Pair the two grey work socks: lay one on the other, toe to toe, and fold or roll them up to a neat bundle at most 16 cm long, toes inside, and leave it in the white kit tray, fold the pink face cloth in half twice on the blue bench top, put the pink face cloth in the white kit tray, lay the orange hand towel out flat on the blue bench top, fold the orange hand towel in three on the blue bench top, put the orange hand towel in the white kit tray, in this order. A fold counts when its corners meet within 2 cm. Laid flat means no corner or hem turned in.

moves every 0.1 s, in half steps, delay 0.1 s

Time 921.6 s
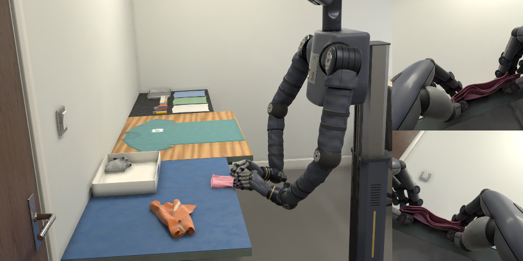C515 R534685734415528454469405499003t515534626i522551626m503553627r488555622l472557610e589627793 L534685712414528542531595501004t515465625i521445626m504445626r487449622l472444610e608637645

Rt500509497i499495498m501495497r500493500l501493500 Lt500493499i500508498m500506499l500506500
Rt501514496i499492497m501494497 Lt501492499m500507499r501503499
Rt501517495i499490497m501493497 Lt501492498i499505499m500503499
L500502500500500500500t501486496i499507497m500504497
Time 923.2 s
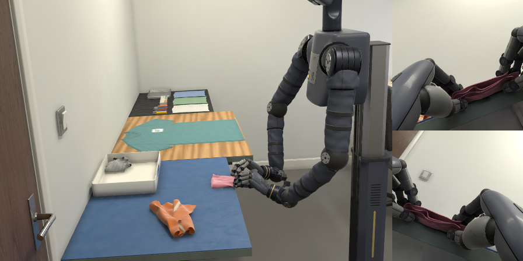C515 R533682734417532455465406499001t515536625i521553626m504551627r488547622l473549610e587623800 L533682712415532542535594501001t515463626i522448626m504447627r488454621l472451610e617638641

R482438499500500484500 L486440501501500482500
R478434499499502486500 L478436499500502484500
R473434498499506486500 L470434499501506487500
R474438497498514487500e488470528 L463436499500516488500
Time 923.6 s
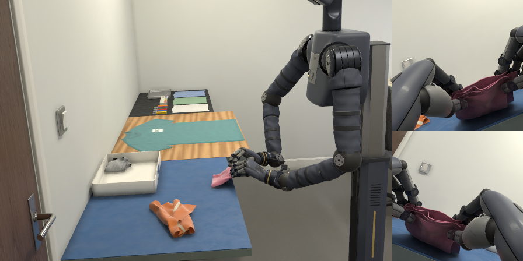C515 R529669734421542456453412500001t515536625i521552626m504551627r488547622l473549610e584613811 L529669712420543543547588500001t514464626i522448626m504447627r488454621l472451610e623637634

R478444494499524490500e492488509 L459442499499526490500
R483450493500532493500e499504495 L457450498500532493500
R484456491499536495500 L456454495499536495500
R484458491498536492500 L455456497498536492500
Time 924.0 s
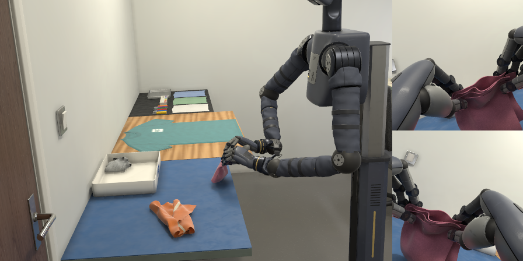C515 R525657733417548472448415510001t515536625i521552626m504551627r488547622l473549610e583613811 L520657713434548557552585489001t515464626i522448626m504447627r488454621l472451610e612632622

R483458493496532486500 L457458498496532486500
R481460496492524479500 L462462498493524477500
R482464499488516472500 L470462503489516471500
R484470500488508470500e484484507 L480468507488510470500e535538560
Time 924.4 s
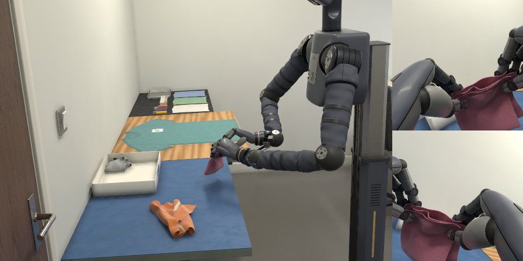C515 R521648732420558487440424526001t515536625i521552626m504551627r488547622l473549610e582614809 L512648713454559567560576474001t515464626i522448626m504447626r488454621l472451610e601628617

R486476501487504471500e483478513 L486476504487504471500e539544583
R484478504486500469500 L485482498484500468500
R482478503485498466500 L482482499484498465500
R477476503485494466500 L481480501485494466500
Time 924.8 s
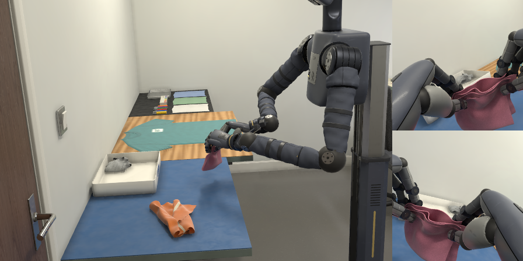C515 R518644733436575482425443534001t515536625i521552626m504551627r488547622l473549610e579609812 L509643713472574562575557466001t514464626i522448626m504448626r488454621l472451610e605635634

R475476506487490467500 L485476503487488467500e458496531
R473476510490484469500 L488476505489482468500e453490512
R471478511491478472500 L490478506491478472500e454488508
R470480512494472475500 L495480509494474475500e459488511
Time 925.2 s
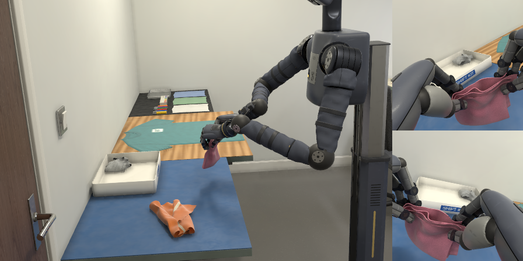C515 R513639733458586470411466530001t515536625i521552626m504551627r488547622l473549610e576598820 L506639713486584552589533470001t514464626i522448626m504448626r488454621l472451610e596634638

R470480515495470476500 L495480509494470478500e463488511
R470480515496470479500 L495480509494470478500e459486511
R471480513496470479500 L497482510496470479500e456482509
R475484511497474482500 L498484508496474484500e458480505
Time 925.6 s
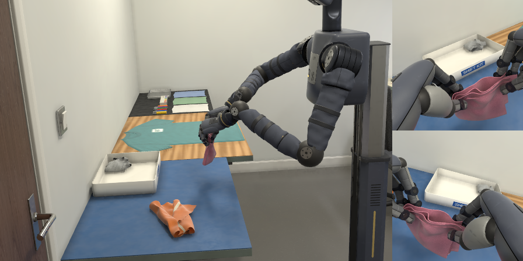C515 R507635736481590460402483509000t515536625i521552626m504551627r488547622l473549610e575585826 L505635715490588546598516490001t514464626i522448626m504448626r488454621l472451610e587630641

R480488507495480488500 L497488505498480487500e464482502
R490494506497490494500 L499492502500490493500e479488500
R498498503
hold
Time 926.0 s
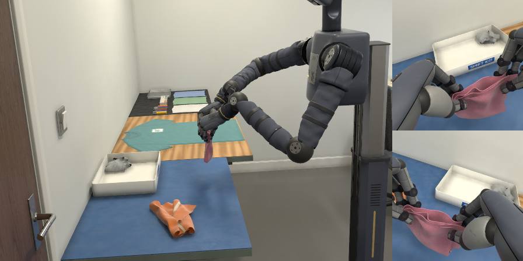C515 R504633737493590456400491498000t515536625i521552626m504551627r488547622l473549610e574580828 L505633716491589544600509503001t514464626i522448626m504448626r488454621l472451610e582628641

L500500500
hold
hold
hold
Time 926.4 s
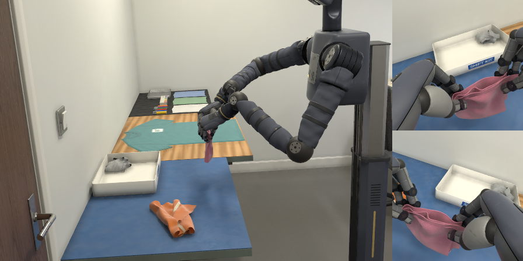C515 R504633737493590456400491498000t515536625i521552626m504551627r488547622l473549610e574580828 L505633716491589544600509502001t514464626i522448626m504448626r488454621l472451610e582628641

hold
B506500500
B517500500
B531500500
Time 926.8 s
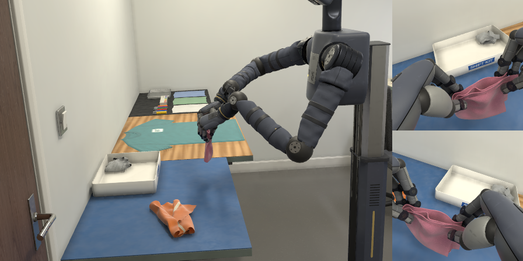C515 R502632737492590456400491498000t515536625i521552626m504551627r488547622l473549610e570580828 L503632716491589544600509502001t514464626i522448626m504448626r488454621l472451610e579628641

R488506500501498498500 B543500499
R488506500 B552500499
B558500499
B560500500
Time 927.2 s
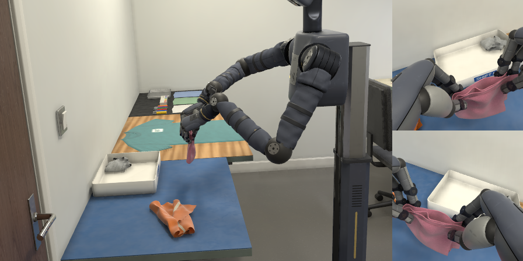C515 R479633737493590457400491497000t515536625i521552626m504551627r488547622l473549610e548580828 L479633716491589544600509502001t514464626i522448626m504448626r488454621l472451610e557628641

B557500500
B551500500
B542500500
B530500500
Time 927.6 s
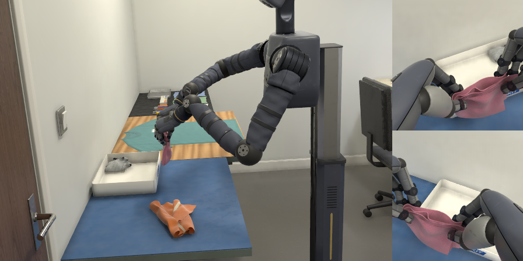C515 R456633738494590457400492497000t515536625i521552626m504551627r488547622l473549610e526580828 L456633716492589544600508502001t514464626i522448626m504448626r488454621l472451610e535628641

B516500500
hold
hold
hold
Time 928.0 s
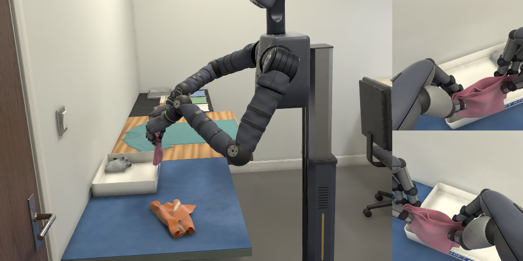C515 R453633738493590457400491497000t515536625i521552626m504551627r488547622l473549610e522580828 L453633716491589544600509502001t514464626i522448626m504448626r488454621l472451610e530628641

hold
hold
hold
hold
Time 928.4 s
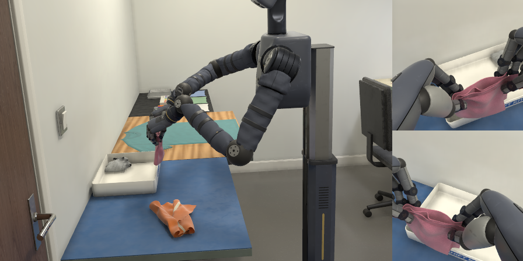C515 R452633738494590457400492497000t515536625i521552626m504551627r488547622l473549610e522580828 L453633716491589544600509502001t514464626i522448626m504448626r488454621l472451610e531628641

hold
hold
hold
Re499504502 Le495508501
